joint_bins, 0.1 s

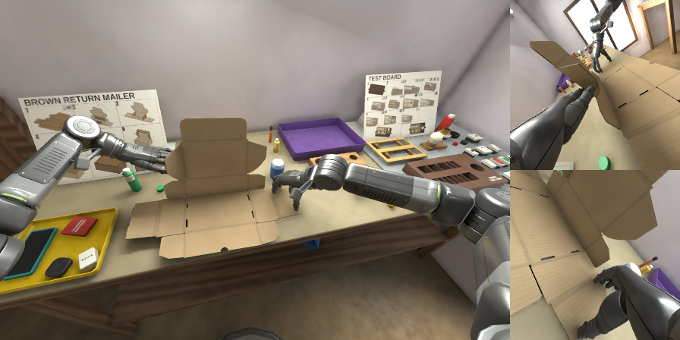R joints 67 61 -77 110 57 -50 29, 493 -225 16, 1 1 -100, 89 45 1, 87, tips 14 -3 125, 21 94 126, 4 102 125, -12 99 122, -28 98 106. L joints 77 29 -59 49 108 -83 -72, 598 170 91, -3 -16 -99, -5 99 -16, 29, tips 56 -104 74, 26 -143 97, 4 -153 102, -18 -145 97, -39 -123 85. Torso joints 249. Base. Camera 113 -19 541, 70 -18 -69, -23 -97 2

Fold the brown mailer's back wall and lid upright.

128 128 128 128 128 128 128 190 128 128 128 128 128 128 128 128 128 128 128 128 128 128 128 126 130 127 132 130 121 137 78 128 128 128 128 128 128 128 128 128 128 128 128 128 128 128 128 128 128 128
